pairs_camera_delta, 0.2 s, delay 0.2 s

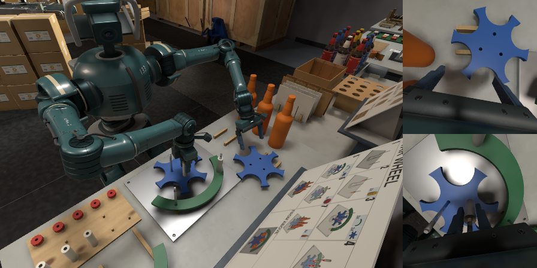R -62 126 818, -3 76 65, 49 58 -65, 27. L 234 35 983, 25 89 37, -83 40 -40, 110. Base. Camera 724, 3 -76 -65

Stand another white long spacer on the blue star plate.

R: position x=+0 y=+0 z=+0 grip=+22 | L: position x=+0 y=+0 z=+0
